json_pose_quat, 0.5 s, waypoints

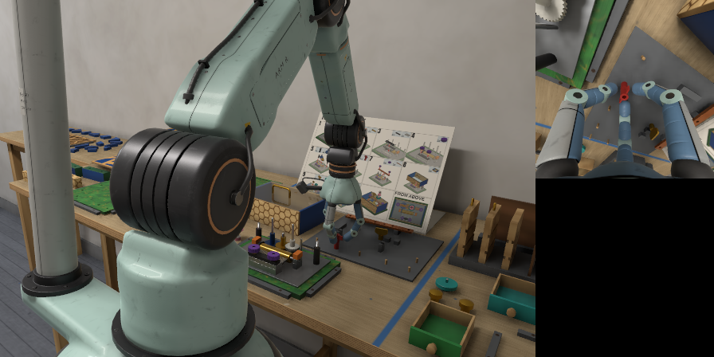R 525 89 42, 0 0 -100, 100 2 0, 25, tips 0 -21 147, 18 11 147, -18 10 147. Base. Camera -289 -337 466, 75 59 -30, 62 -78 1
{"arm": {"position": [0.525, 0.089, 0.042], "rotation": [0.001, 0.699, 0.715, 0.000], "gripper": 0.025, "thumb": [0.000, -0.021, 0.147], "index": [0.018, 0.011, 0.147], "middle": [-0.018, 0.010, 0.147]}, "base": [0.000, 0.000, 0.000]}

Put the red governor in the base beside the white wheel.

{"arm": {"rotation": [0.001, 0.699, 0.716, 0.001], "gripper": 0.012, "thumb": [0.000, -0.012, 0.147], "index": [0.012, 0.007, 0.147], "middle": [-0.011, 0.006, 0.147]}}
